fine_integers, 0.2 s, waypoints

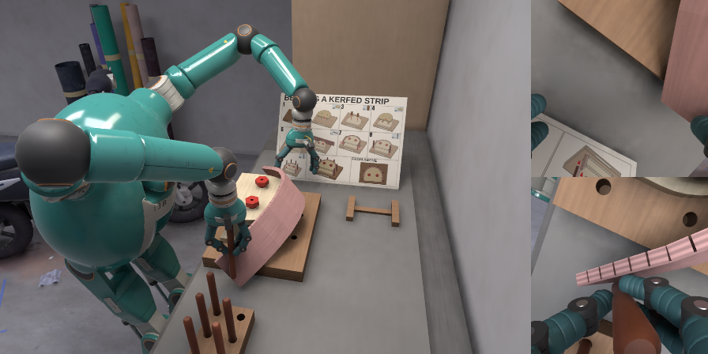R 397 -168 135, -3 6 -100, 89 46 0, 5, tips 0 -12 145, 12 8 147, -12 11 146. L 470 259 97, -11 -9 -99, -83 -54 14, 109, tips 0 64 145, 12 -63 147, -12 -63 147. Base. Camera 675 -774 739, -24 81 -53, 97 25 -6
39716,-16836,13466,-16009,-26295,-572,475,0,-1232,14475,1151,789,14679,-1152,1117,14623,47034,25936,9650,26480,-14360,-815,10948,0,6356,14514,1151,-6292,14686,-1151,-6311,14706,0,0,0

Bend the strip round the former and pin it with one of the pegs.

38114,-15522,13450,-17551,-25329,-640,0,0,-621,14212,1151,340,14480,-1152,449,14405,45098,25447,9347,27220,-12331,-1414,11593,0,6928,14389,1152,-6251,14675,-1151,-6318,14698,14,-17,-4
